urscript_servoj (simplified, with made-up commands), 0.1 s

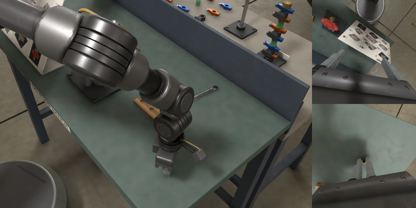R joints 77 92 -130 81 -38 8 -18, 207 -724 13, 0 0 -100, -98 -18 0, 12. L joints 148 -7 -130 98 -33 51 -160, 457 -8 447, 0 0 -100, 0 100 0, 110. Torso joints 852. Base. Camera -260 -934 803, 61 34 -72, 50 -86 2
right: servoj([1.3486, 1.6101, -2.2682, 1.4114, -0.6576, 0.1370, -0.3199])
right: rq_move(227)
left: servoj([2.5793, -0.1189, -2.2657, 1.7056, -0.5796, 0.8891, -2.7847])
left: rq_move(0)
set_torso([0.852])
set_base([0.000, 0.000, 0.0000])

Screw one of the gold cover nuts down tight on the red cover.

right: servoj([1.3619, 1.6285, -2.2426, 1.4277, -0.6960, 0.1242, -0.3587])
right: rq_move(254)
set_base([0.000, 0.000, -0.0003])
